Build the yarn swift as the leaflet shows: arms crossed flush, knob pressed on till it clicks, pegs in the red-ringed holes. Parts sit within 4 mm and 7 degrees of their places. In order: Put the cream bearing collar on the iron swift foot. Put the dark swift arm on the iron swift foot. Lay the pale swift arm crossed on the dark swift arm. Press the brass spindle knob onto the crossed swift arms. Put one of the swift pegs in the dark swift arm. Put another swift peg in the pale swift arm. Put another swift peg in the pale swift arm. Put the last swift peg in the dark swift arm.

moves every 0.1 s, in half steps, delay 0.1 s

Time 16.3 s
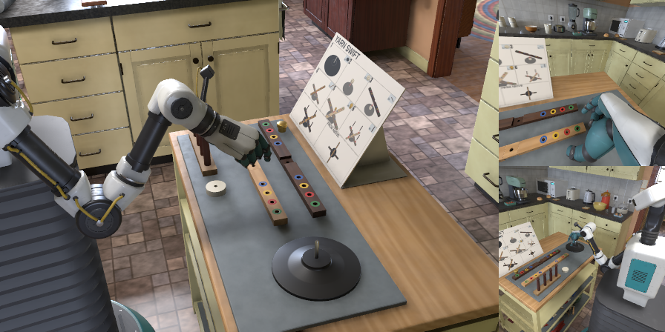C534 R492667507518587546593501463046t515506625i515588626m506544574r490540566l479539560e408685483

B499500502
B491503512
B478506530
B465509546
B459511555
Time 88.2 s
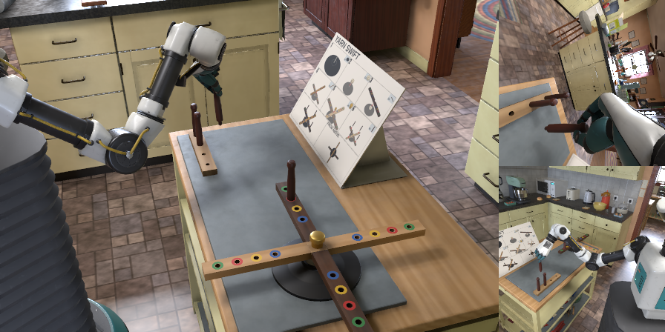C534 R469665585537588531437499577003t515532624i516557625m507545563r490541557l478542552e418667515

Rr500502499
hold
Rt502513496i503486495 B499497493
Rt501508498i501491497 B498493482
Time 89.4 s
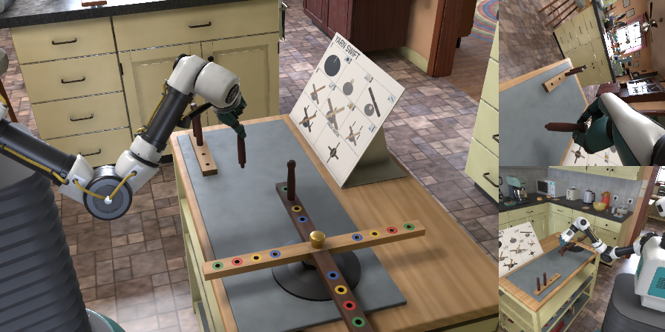C534 R487665524545587519462499592005t516531624i516557626m507545563r490543556l478542551e417667471

B491473429
B492475434
B493478442
B494482452
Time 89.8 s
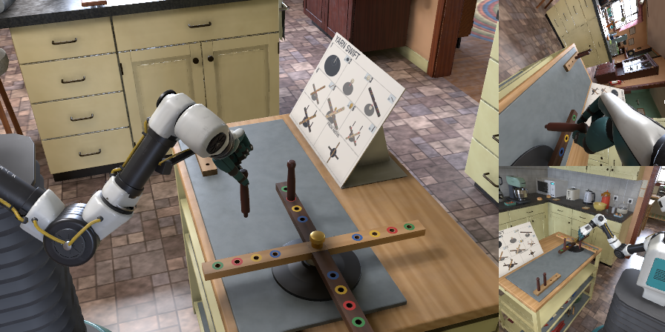C534 R488665476548587509483499598005t516531624i516557626m507545563r490543556l478542551e409667440

B495485462
B497490475
B499496488
hold
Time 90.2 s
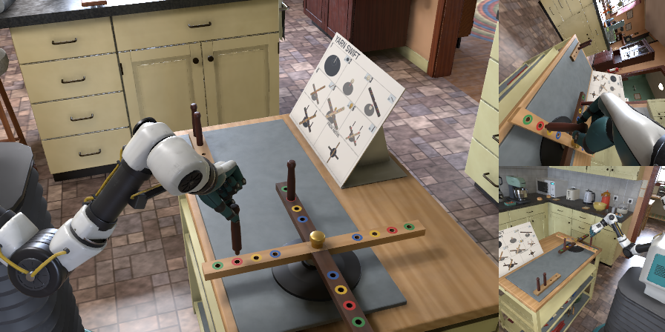C534 R484665451549587503494499600005t516531624i516557626m507545563r490543556l478542551e401667424

hold
hold
hold
R497496497t500507498m500499500l501499501
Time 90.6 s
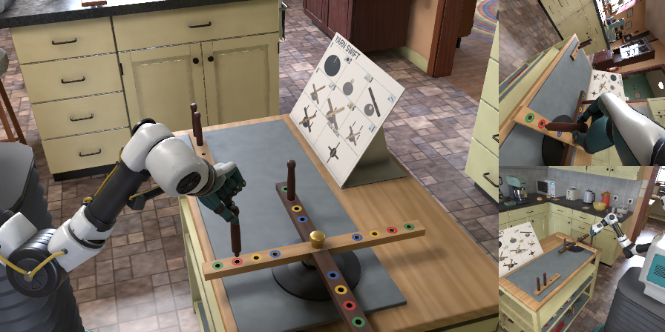C534 R484665451549587503495500600005t516531624i516557626m507545563r490543556l478542551e401667424

hold
hold
Rl501499501
hold
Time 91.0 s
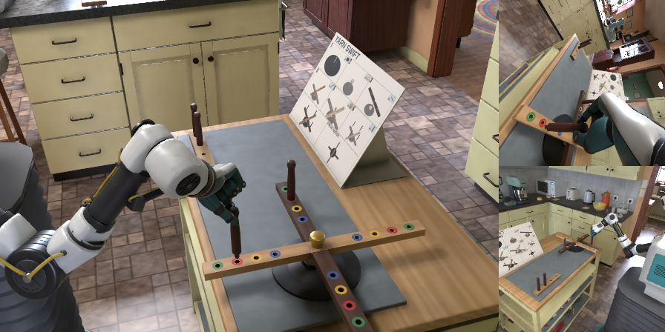C534 R484665450549587503495499600004t515531624i516557626m507545564r490543557l479541552e401667424

Rl501499501
hold
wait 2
R496508507504500501500
R496520510508500500500
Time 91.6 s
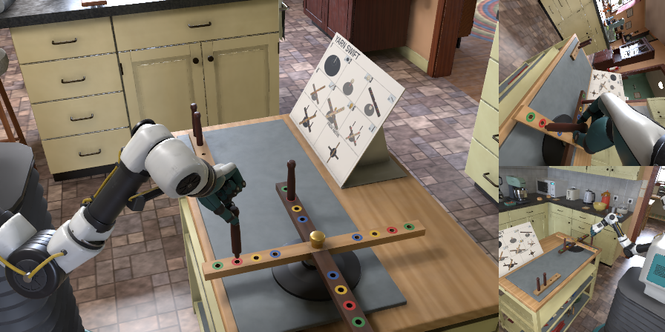C534 R484665450549587503495499600004t515531624i516557626m507545564r490543557l479540552e401667424

R496522507507500501500
R497516503
R497514503
R499514501
